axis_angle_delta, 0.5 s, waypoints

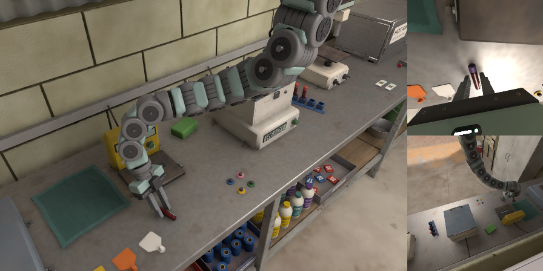R 487 -150 19, -11 37 -92, -96 -29 0, 27. Base. Camera 781 421 855, -49 -60 -64, -77 64 0

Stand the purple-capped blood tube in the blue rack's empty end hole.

position: 0.0 0.0 0.0; gripper: 1.2
